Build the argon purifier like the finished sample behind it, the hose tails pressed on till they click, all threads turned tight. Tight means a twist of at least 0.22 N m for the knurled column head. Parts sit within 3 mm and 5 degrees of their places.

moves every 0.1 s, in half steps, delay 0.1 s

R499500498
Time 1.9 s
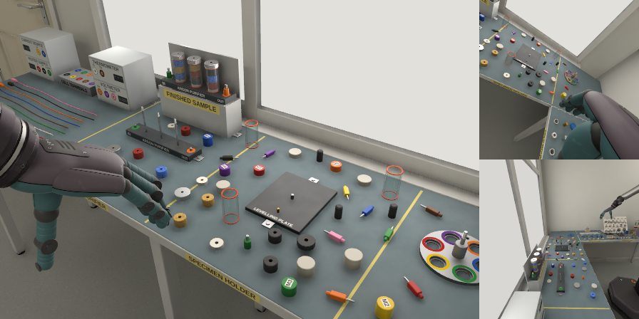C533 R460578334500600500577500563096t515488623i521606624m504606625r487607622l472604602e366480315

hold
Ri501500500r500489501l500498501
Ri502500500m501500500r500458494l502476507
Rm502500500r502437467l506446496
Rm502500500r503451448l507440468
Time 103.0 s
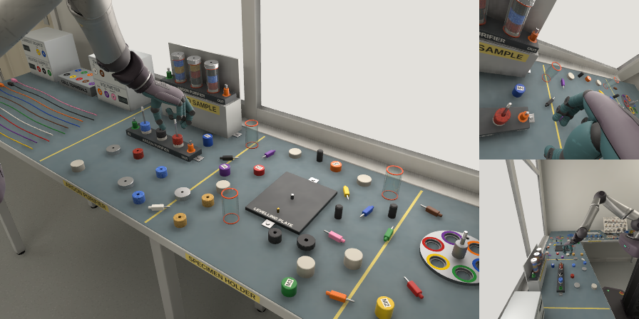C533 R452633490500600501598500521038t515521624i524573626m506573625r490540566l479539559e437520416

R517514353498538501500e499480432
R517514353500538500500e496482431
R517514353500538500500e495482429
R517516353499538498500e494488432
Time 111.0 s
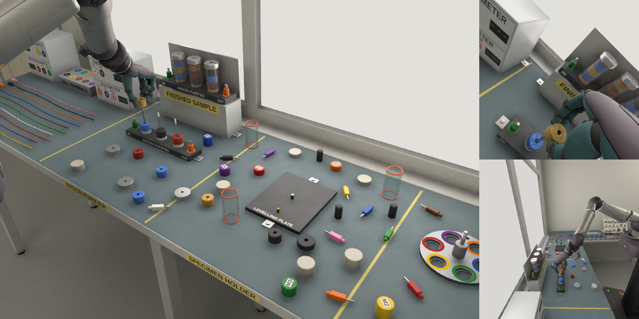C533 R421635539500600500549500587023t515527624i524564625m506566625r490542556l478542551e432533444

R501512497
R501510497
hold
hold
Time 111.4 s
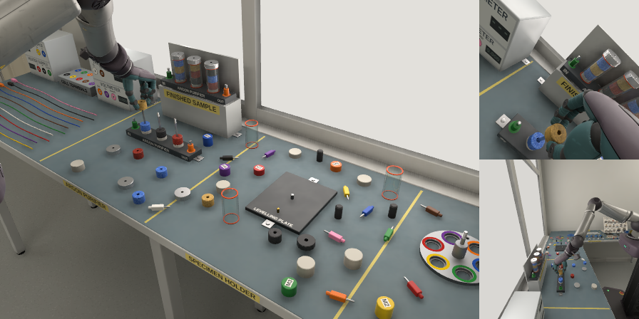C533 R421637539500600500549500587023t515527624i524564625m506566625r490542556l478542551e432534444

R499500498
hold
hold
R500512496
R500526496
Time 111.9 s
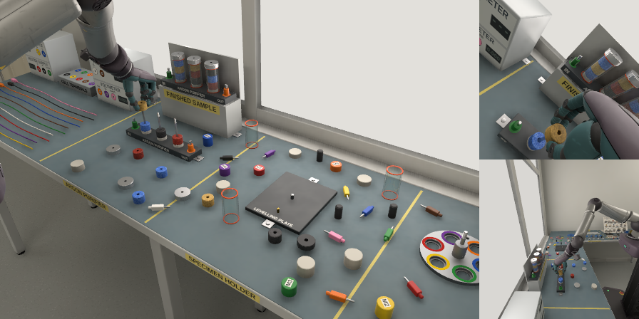C533 R421638539500600500549500587023t515527624i524564625m506566625r490542556l478542551e432534445

R500546496
R499558498
R499556498
R499546498t502510498i499494499m500494498r500501500
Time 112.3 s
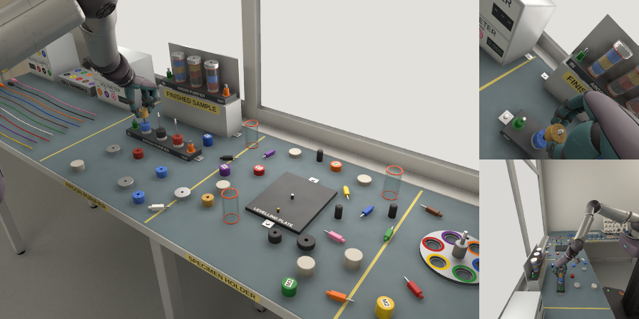C533 R421646539500600500549500587023t515527624i524564625m506566625r490542556l478542551e433540447

R499530498t501503499i500498499m500498499
R501516497500500500500t500499500i500501500m500501500r500499500
Rt499497500i500503500m500504500r500499500
Rt500496500i500505500m500505500
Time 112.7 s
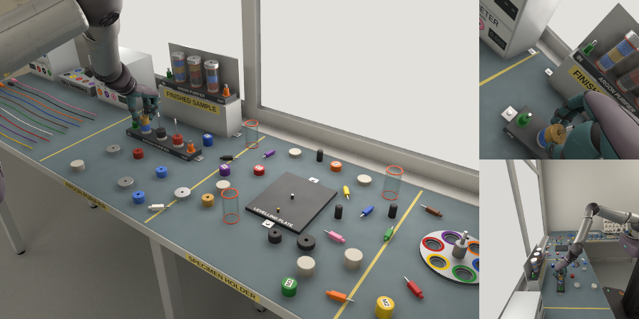C533 R421650539500600500549500587027t515525624i524566625m506567625r490542556l478542551e433542448

Rt500494500i500508500m500507500r500500503l500499504
Rt500496500i500506500m500504500r500499503l500499503
Rr500499507l501498506
Rl500499503
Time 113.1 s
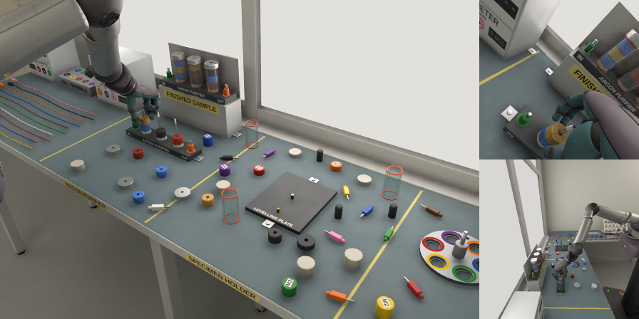C533 R421650539500600500549500587038t515520624i524573625m506573625r490541560l478540555e433543448

R498488497r500500504l500500503e503496494
R498472497r500500502l500500502e501486490
R500442496r500500502l501499502e497464483
R500410496r500500502l501500501e493440474
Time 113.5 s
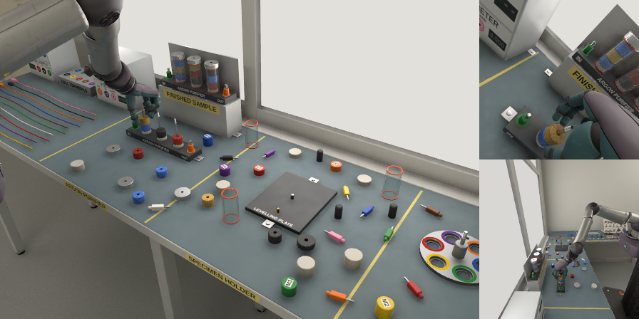C533 R421647539500600500549500587038t515520624i524573625m506573625r490540565l478539559e433541447

R500390479l501500501
R498388451
R497416417
R495456388
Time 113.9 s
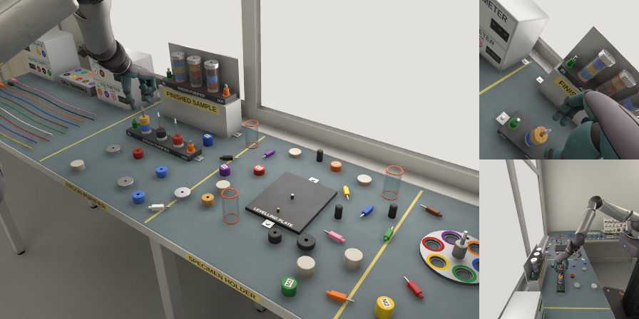C533 R421631533500600500549500587039t515520624i524573625m506573625r490540566l479539559e432527439

R495508375e521470422
R495550379e536510437
R496586402e548554459
R496610436e551586488
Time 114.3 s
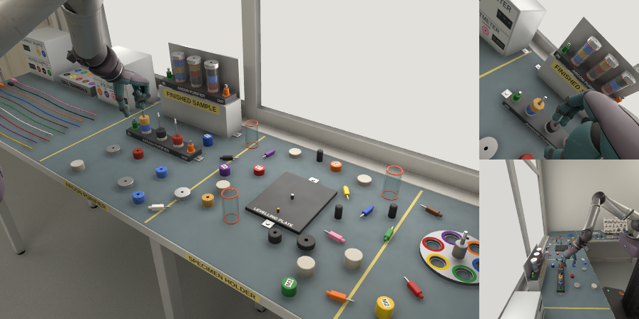C533 R421635515500600500549500587039t515520624i524573625m506573625r490540566l479539560e436526428

R498612464e546598504
R497598483
R498570492
R498540497
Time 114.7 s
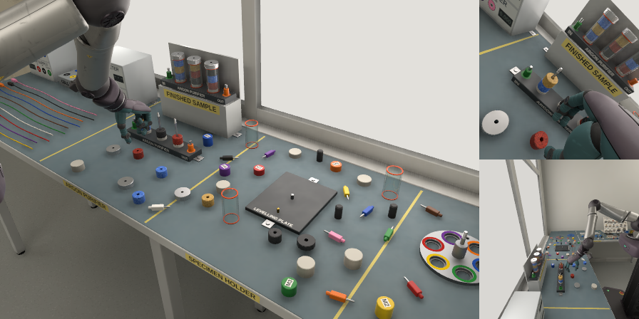C533 R420651511500600500549500587039t515520624i524573625m506573625r490540566l479539560e442540429

hold
hold
R499500498
hold
hold
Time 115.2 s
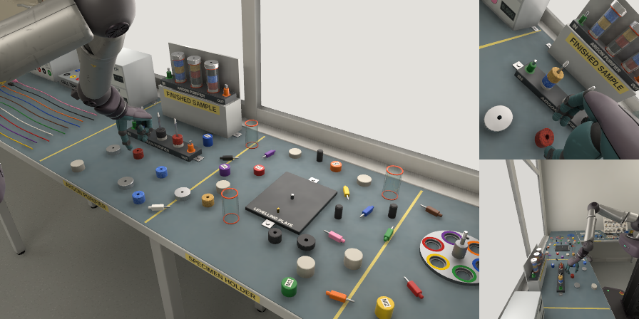C533 R420654511500600500549500587039t515520624i524573625m506573625r490540566l479539560e443542430

hold
R499514498
R499532498
R500546496
R501548497t500505500i500495500m500495500e509550509
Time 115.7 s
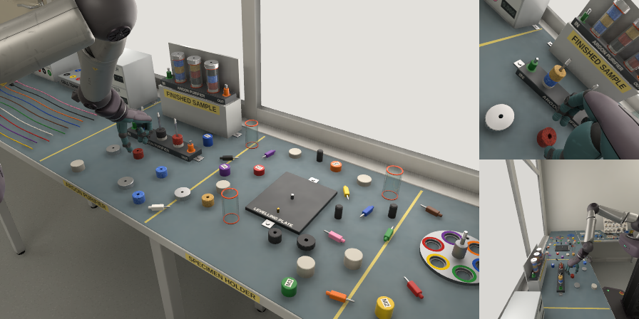C533 R420657511500600500549500587039t515520624i524573625m506573625r490540566l479539560e444545431

R500538496e510540501
R499522498i500495500m500495500
Rt500504500i500495500m500495500
Ri500495500m500495500
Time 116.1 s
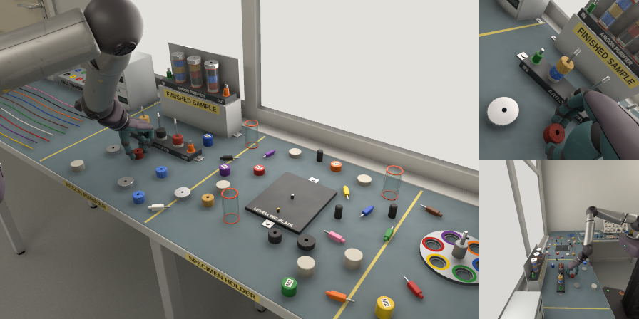C533 R420662511500600500549500587027t515525624i524567625m506567625r490540566l479539560e445550431

Rt500504500i500495500m500495500
Rt500502499i499499499m500499499
Rt501508498i499497499m500497498r500500498l500500499
Rt501514496i499495498m500495497r500500497l500500497
